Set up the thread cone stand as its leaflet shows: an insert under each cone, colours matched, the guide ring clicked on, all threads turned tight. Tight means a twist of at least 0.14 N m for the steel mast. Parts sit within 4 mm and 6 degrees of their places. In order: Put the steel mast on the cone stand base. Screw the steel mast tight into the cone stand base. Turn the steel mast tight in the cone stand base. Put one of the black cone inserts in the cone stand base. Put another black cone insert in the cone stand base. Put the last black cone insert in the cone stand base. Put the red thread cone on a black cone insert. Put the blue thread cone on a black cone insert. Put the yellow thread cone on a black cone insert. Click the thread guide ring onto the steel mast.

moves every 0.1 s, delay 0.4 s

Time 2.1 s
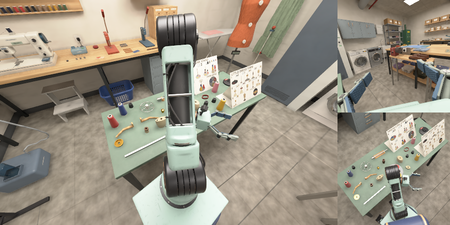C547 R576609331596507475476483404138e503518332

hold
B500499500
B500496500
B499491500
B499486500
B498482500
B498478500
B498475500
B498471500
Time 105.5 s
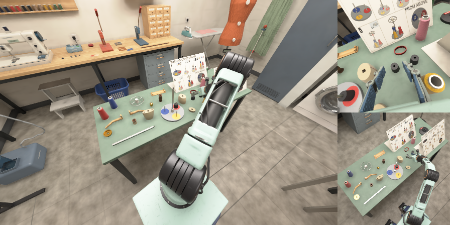C547 R557651449478571567595500530061e551542340

R498510505
R496519509
R496525511
R496525510
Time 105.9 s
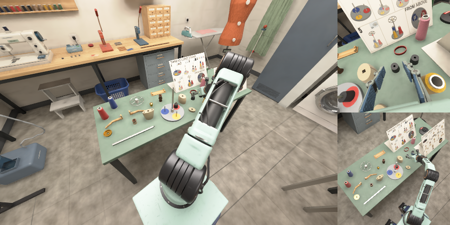C547 R557651449479571567595500530061e551542340

R497522508
R499515506501500500500
R500509504
R500503501
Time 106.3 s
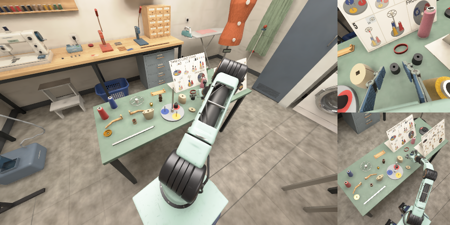C547 R556660452478571567595500531061e551549344

R499501500
hold
hold
hold
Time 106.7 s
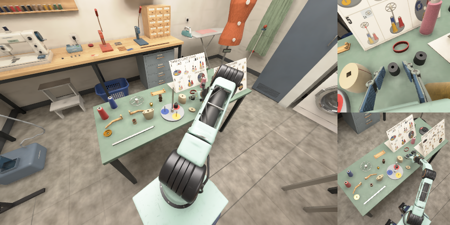C547 R555666455478571567595500531061e552555347

R500500500500500500460
R500500500500500500460
R500500500500500500460
R500500500500500500460
R500500500500500500460
R500500500500500500490
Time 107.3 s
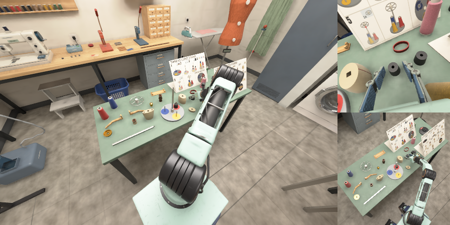C547 R555666455478570568595500531058e553555347

R500500500500500500490
R500500500500500500490
hold
hold
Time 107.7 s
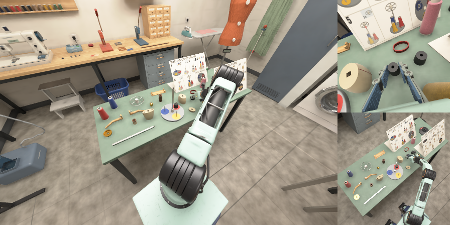C547 R555666455478570568595500530035e553555347

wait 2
R500494500
R500487500
R500476500
R497467501500501500500
R489460501499502499500e482469493
R477458503499503499500
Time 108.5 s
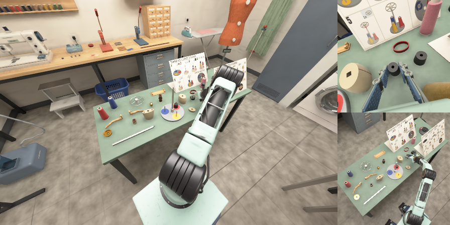C547 R555665455478570568595500530034e552555346

R469457504499503500500
R465459504499502500500
R464461502499502500500
R462463499499502500500
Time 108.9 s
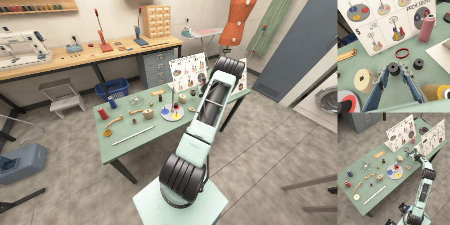C547 R552649455480571568596500528034e544541343

R459464495500503500500
R458467492500504500500
R457472486500505500500
R456477480500505500500
